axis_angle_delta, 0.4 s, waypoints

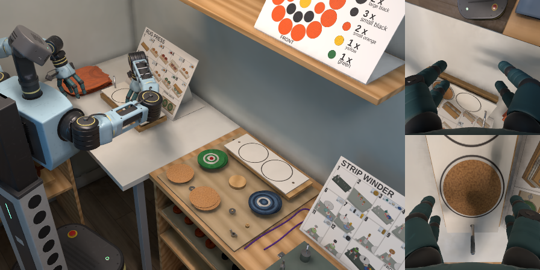R 538 -39 84, 0 0 -100, 97 -26 0, 112, tips 19 -66 131, 19 66 131, -19 65 132, -19 -65 132. L 342 166 159, 4 -31 -95, 0 95 -31, 78, tips 19 47 131, 19 -47 131, -19 -47 131, -19 47 131. Base. Camera -671 -1247 1257, 63 45 -63, 59 -81 1

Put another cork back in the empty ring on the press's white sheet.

right position: -4.0 -8.3 5.6; rotation: -0.41 0.91 -0.04 0.1; gripper: 11.1; index: 0.0 0.0 0.0; middle: 0.0 0.0 0.0; ring: 0.0 0.0 0.0
left position: 0.0 0.0 0.0; rotation: 0.90 -0.44 0.01 0.1; gripper: 7.8; thumb: 0.0 0.0 0.0; index: 0.0 0.1 0.0; middle: 0.0 0.1 0.0; ring: 0.0 0.0 0.0
